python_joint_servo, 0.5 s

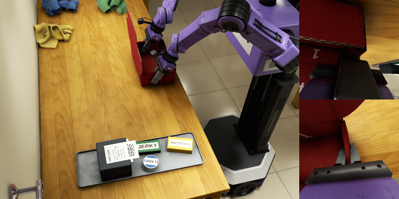R joints 82 68 85 125 -105 -81 -92, 509 -242 31, 50 -3 -86, 0 -100 3, 14. L joints 132 -7 40 105 -80 -45 -61, 510 -8 36, 51 1 -86, 1 100 2, 15. Torso joints 713. Base. Camera 773 1020 1028, -16 -67 -73, -97 23 0
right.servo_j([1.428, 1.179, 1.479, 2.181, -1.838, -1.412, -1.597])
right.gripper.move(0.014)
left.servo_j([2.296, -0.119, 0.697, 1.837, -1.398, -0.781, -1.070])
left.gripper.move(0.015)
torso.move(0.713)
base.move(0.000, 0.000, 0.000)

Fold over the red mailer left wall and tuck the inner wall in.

right.servo_j([1.424, 1.173, 1.472, 2.181, -1.865, -1.427, -1.584])
right.gripper.move(0.009)
left.servo_j([2.290, -0.146, 0.697, 1.817, -1.364, -0.815, -1.084])
left.gripper.move(0.008)
